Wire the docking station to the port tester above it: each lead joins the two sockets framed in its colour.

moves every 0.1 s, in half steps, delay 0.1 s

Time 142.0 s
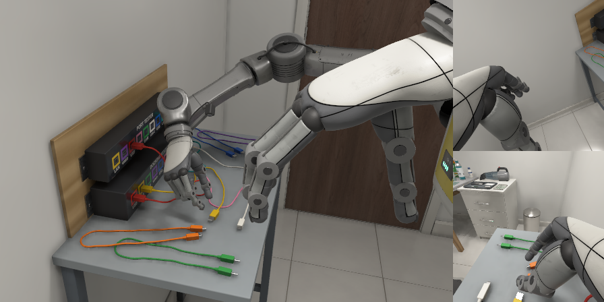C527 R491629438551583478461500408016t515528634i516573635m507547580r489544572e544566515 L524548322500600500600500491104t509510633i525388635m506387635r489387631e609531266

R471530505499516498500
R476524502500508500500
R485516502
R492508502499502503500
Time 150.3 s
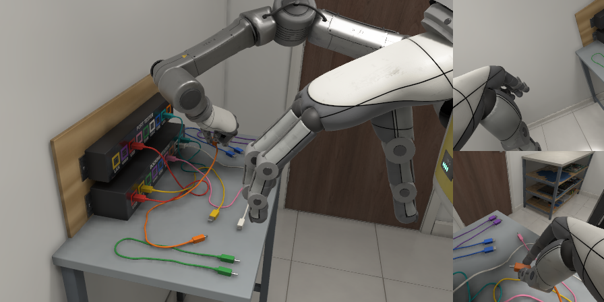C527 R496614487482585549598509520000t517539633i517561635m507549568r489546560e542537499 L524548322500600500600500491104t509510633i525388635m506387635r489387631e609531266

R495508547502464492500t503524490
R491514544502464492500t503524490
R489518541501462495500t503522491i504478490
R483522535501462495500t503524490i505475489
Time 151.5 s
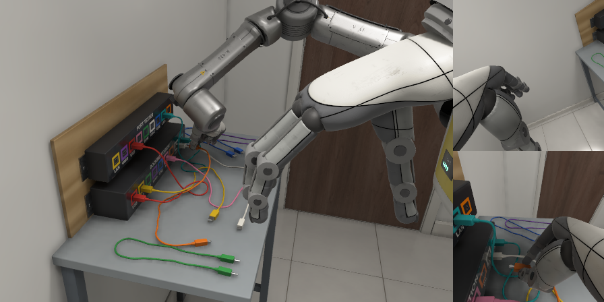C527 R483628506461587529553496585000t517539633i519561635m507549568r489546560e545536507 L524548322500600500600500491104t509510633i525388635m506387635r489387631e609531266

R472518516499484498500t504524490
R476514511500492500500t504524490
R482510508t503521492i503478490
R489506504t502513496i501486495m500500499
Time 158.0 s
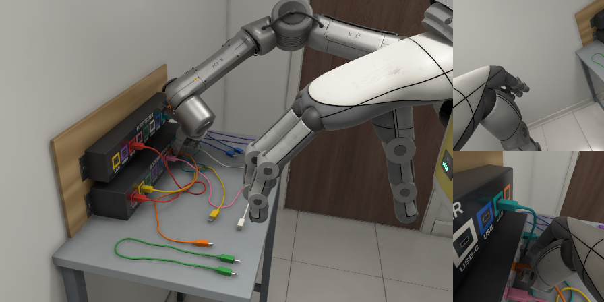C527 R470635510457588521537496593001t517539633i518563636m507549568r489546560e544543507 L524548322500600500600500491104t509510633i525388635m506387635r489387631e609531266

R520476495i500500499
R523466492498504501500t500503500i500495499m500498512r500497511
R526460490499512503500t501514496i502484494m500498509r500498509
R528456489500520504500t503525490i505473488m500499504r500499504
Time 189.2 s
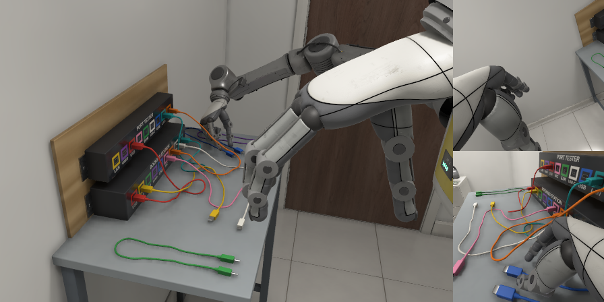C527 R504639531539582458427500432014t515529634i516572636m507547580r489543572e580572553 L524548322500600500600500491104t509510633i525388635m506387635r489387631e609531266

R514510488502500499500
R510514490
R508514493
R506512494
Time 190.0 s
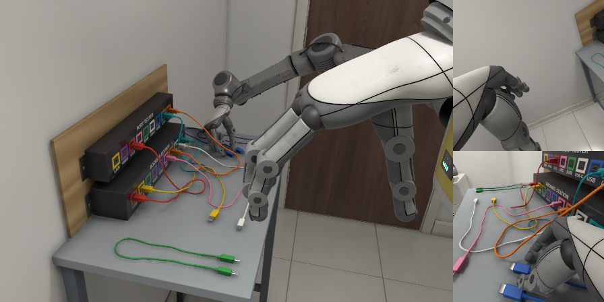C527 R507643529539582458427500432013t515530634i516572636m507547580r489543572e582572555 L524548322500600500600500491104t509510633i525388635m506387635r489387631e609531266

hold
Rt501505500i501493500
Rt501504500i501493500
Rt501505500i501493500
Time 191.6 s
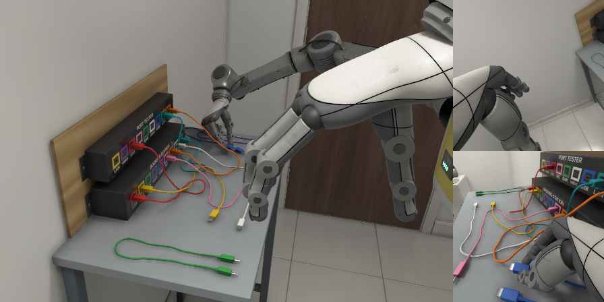C527 R505638531539582458427500432003t516535634i517562636m507547571r489544563e581570554 L524548322500600500600500491104t509510633i525388635m506387635r489387631e609531266

Rt502514496m500501498
Rt501514496m500501498r500502499
hold
R503498498
R504496495500496500500
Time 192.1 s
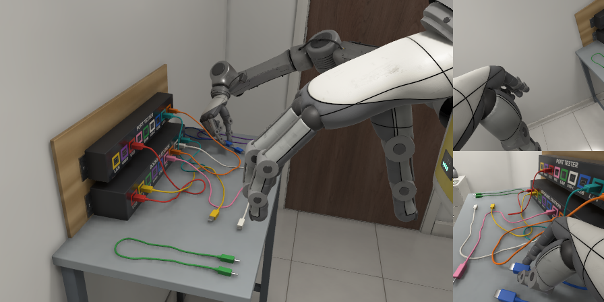C527 R504636531539582458427500432004t516535634i517562636m507548568r489547560e580570554 L524548322500600500600500491104t509510633i525388635m506387635r489387631e609531266

R506494494501492502500
R508488491501484502500
R513482486501476502500
R517478481501468502500
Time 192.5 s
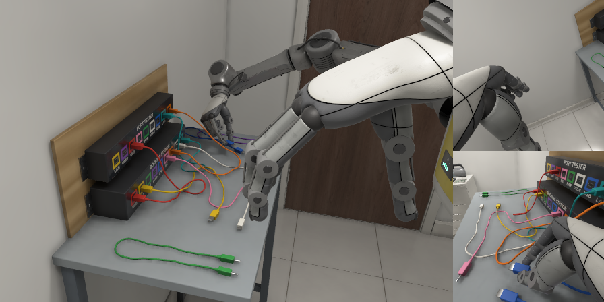C527 R505635530542583462432500426004t516535634i517562636m507548568r489547560e580569554 L524548322500600500600500491104t509510633i525388635m506387635r489387631e609531266

R520476479502462503500t501514496
R519474477502460503500t502517495i503483494e467484479
R519472477502460503500t502520493i503481492
R521474476503460501500t502523492i504478491
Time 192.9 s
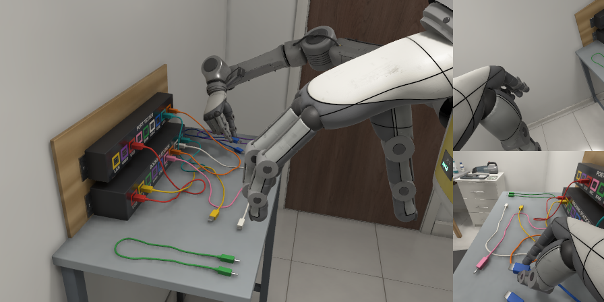C527 R509630527548584475454500411004t516535634i517561636m507548568r489547560e575566551 L524548322500600500600500491104t509510633i525388635m506387635r489387631e609531266

R522474478503462501500t503526490i505476489
R522474478501462502500t503528489i505473488
R522474478502460503500t503529488i505472487
R519474477502460503500t503529489
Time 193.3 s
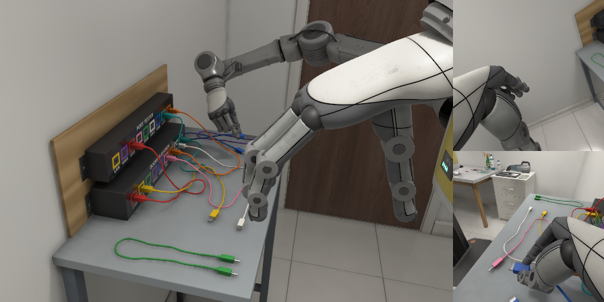C527 R513625523551585490480501402003t516535634i517561636m507548568r489547560e571562548 L524548322500600500600500491104t509510633i525388635m506387635r489387631e609531266

R517476477503460501500t503529488
R509478476503462501500t503529488
R502480476503462501500t503529488i504472486
R494480473502462499500t503525490i504475488
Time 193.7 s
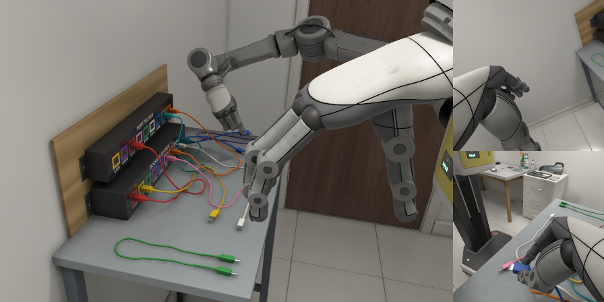C527 R516621519550586506508503400003t516536634i518561636m507548568r489547560e568558544 L524548322500600500600500491104t509510633i525388635m506387635r489387631e609531266

R489484472502460499500t502517495i502483493
R486486471503460498500t501515496i502485495
R486486471504460500500t502515496
R486486471504462500500t502516495
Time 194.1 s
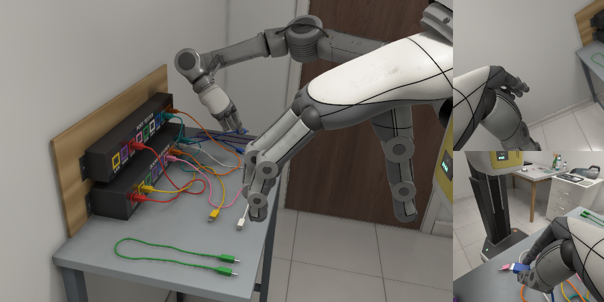C527 R513618514547586522536504407004t516535634i517562636m507548568r489547560e559557536 L524548322500600500600500491104t509510633i525388635m506387635r489387631e609531266

R486488471502462499500t501514496i502486495
R485490470502462499500t501514496
R485492469503462498500t501514496
R486494471504460500500t501514496e462486441
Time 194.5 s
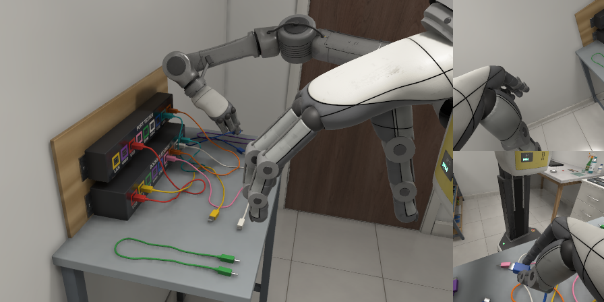C527 R509616508539585535560505420004t516535635i517562636m507548568r489547560e552555527 L524548322500600500600500491104t509510633i525388635m506387635r489387631e609531266

R486494471504460500500t501514496e468476440
R486492471503460501500t501517494i503483493e472476442
R487494473502462499500t501515495i502485494e474482443
R487496473502462499500t501514496i502486495
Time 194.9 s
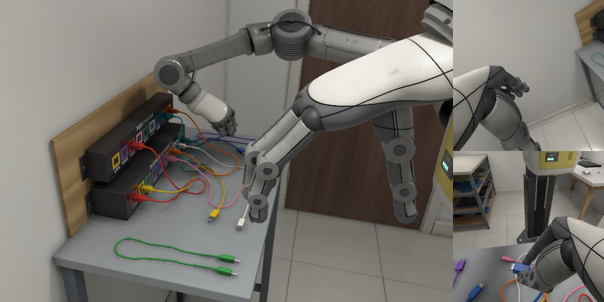C527 R505615503528584547580507440004t516535634i517561636m507548568r489547560e546551516 L524548322500600500600500491104t509510633i525388635m506387635r489387631e609531266

R487498473504462500500t501514495
R487498473504460500500t501515495
R487498473502460499500t501514496
R487498473502462499500t501514496
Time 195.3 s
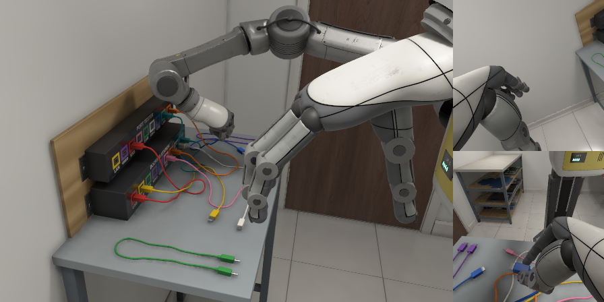C527 R501615497515582555593507465004t516535634i517562636m507548568r489547560e542548506 L524548322500600500600500491104t509510633i525388635m506387635r489387631e609531266

R486500476502462499500t501514496
R486500476503462498500t501514496
R486502476503460498500t501514496
R486504476502460499500t501514496
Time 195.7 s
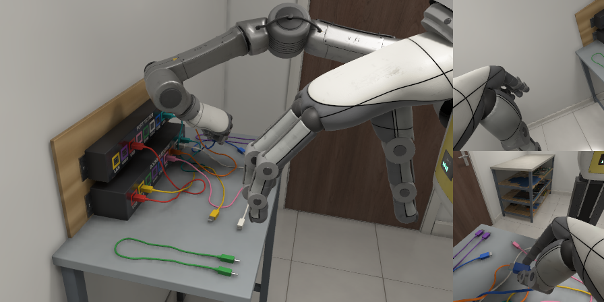C527 R497615492500581558599506491004t516535634i517562636m507548568r489547560e540545499 L524548322500600500600500491104t509510633i525388635m506387635r489387631e609531266

R484504477502462499500t501514496
R485504478502462499500t501514496
R485506478502462496500t501514496
R485508478502460496500t501514496
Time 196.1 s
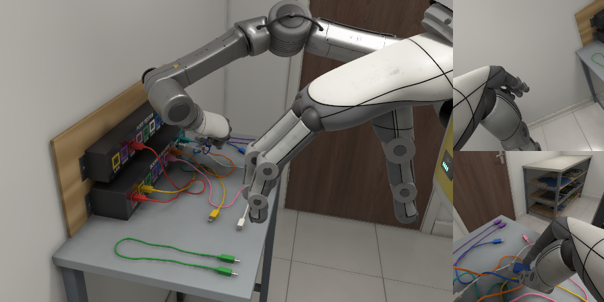C527 R493616487485581557598504520004t516535634i517562636m507548568r489547560e539543492 L524548322500600500600500491104t509510633i525388635m506387635r489387631e609531266

R484510479501460497500t501514496
R483512487501460497500t501514496
R483512491501462497500t501514496
R484516500501462497500t501514496e500490488
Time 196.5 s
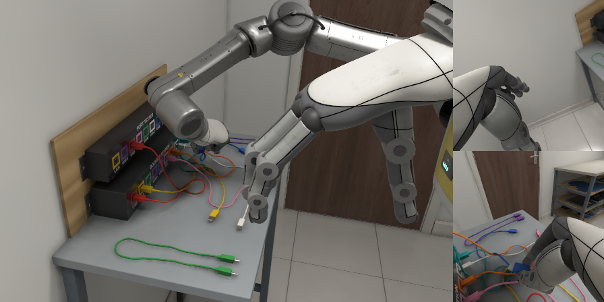C527 R488619483472580552589501546004t516535634i517562636m507548568r489547560e538541488 L524548322500600500600500491104t509510633i525388635m506387635r489387631e609531266

R483518507501460497500t501517495i503483494
R484520512499460498500t501516495i503484494
R482520513499462498500t501518494i503482493
R483520514499462498500t501521493i503479491
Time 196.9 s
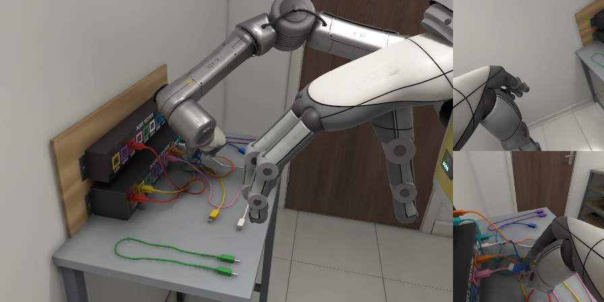C527 R484623483460581543572500569004t516535634i517562636m507548568r489547560e539538488 L524548322500600500600500491104t509510633i525388635m506387635r489387631e609531266

R483522514502460499500t501524492i504477490
R483520514502460499500t502527490i505474488
R483520514499462498500t502529488i505472486
R481520515499464498500t502529488
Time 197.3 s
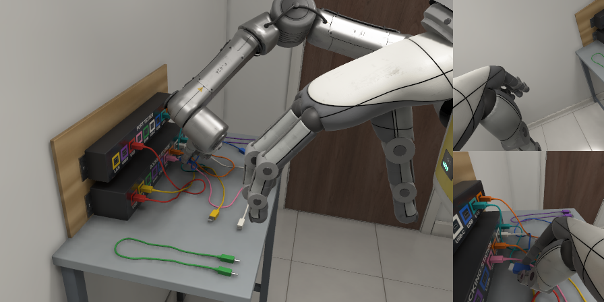C527 R479628486451581531550498586003t516535634i518561636m507548568r489547560e540537491 L524548322500600500600500491104t509510633i525388635m506387635r489387631e609531266

R481520515500466500500t502529488
R478518515500474500500t502528489
R478516510500482500500t502528489
R477512508t502525491i503475489
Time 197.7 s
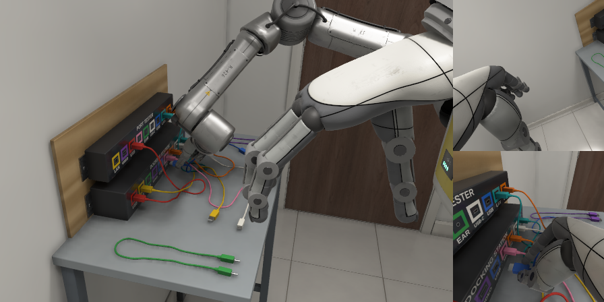C527 R474632488446582519531498595003t516536634i519561636m507548568r489547560e541537495 L524548322500600500600500491104t509510633i525388635m506387635r489387631e609531266

R482508508500496500500t501517494i501483493
R487506505t501514496i501487495
R493502504t501514496
Rt501514496
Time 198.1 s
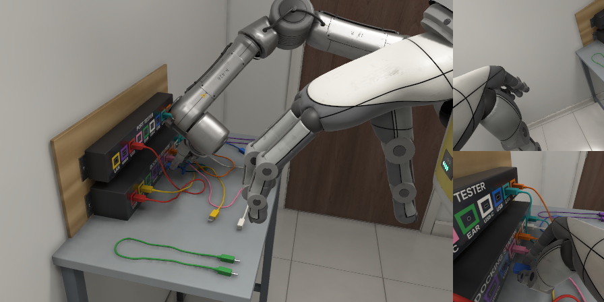C527 R470634489446582518528497596004t516535634i517562636m507548568r489547560e540539495 L524548322500600500600500491104t509510633i525388635m506387635r489387631e609531266

R501498502t501514496
Rt501514495
Rt501515495
Rt501514496
Rt501514496
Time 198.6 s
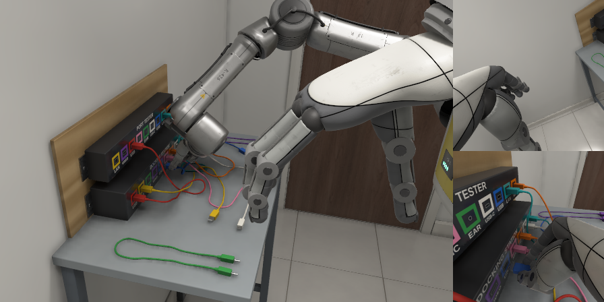C527 R469634489446582518528497596004t516535634i517562636m507548568r489547560e540540495 L524548322500600500600500491104t509510633i525388635m506387635r489387631e609531266

R502500503t501514496
R503500505t501514496
Rt500515496
Rt500515496
Rt500515496
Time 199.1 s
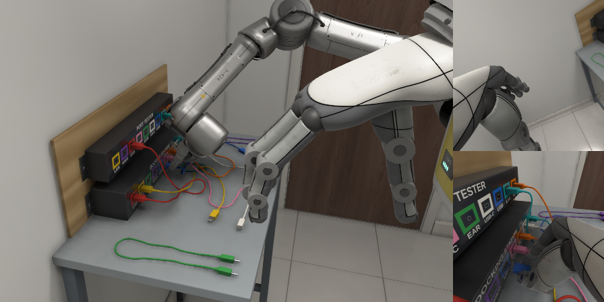C527 R470634489446582518528497596004t516535634i517562636m507548568r489547560e540540495 L524548322500600500600500491104t509510633i525388635m506387635r489387631e609531266

Rt500514495
R499498503t500514495
R497496502t500514495
R493496504t500514496
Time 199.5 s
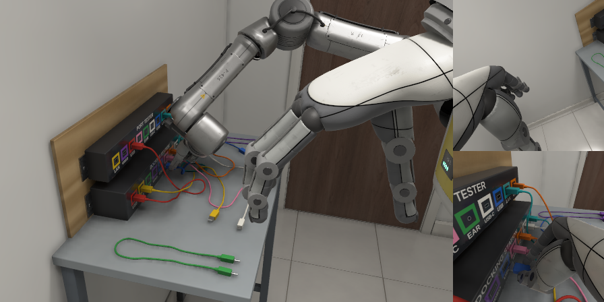C527 R469634489446582518528497596004t516535634i517562636m507548568r489547560e540540495 L524548322500600500600500491104t509510633i525388635m506387635r489387631e609531266

R491498505t500514496
R491500505497500499500t500514496
R494498506492500502500t500515496
R496498505495500503500t500515496
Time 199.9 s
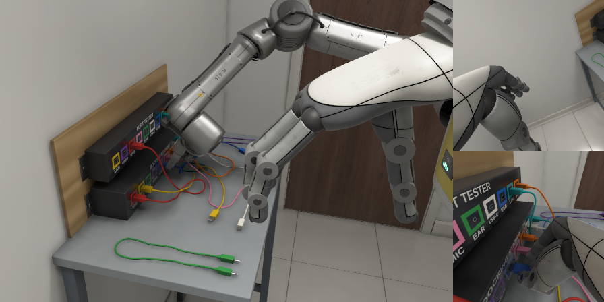C527 R467634490446582518528498596004t516535634i517562636m507548568r489547560e540541495 L524548322500600500600500491104t509510633i525388635m506387635r489387631e609531266

R497498502506500499500t501517495i503484494
R496500500514500497500t501520493i503481492
Rt501523492i504478491
Rt502525491i505476490
